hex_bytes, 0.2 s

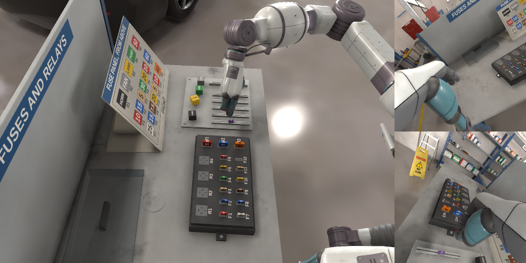R 122 799 745, -3 100 -8, -30 -9 -95, 0, tips 21 47 153, 25 68 154, 9 55 79. L 244 617 154, 0 100 0, 100 0 -4, 119, tips 22 14 152, 30 -130 154, 6 -130 154. Camera 905, 1 77 63, 100 -1 0

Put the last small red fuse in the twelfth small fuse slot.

919A1483A800800800FFF800800800800800800800800800800800800800800800000800800800800800800800800800
